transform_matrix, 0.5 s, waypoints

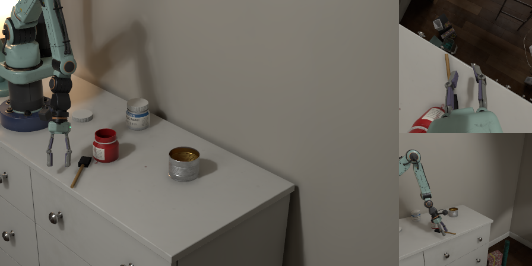R 337 -119 45, 34 -33 -88, -71 -70 -1, 34. Camera 1645 -959 936, -61 64 -46, 71 70 3
matrix: 0.616 -0.712 0.337 0.337 -0.630 -0.702 -0.333 -0.119 0.474 -0.008 -0.881 0.045; gripper: 0.034

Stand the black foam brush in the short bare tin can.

matrix: 0.548 -0.783 0.294 0.388 -0.692 -0.622 -0.367 -0.108 0.470 -0.002 -0.883 0.042
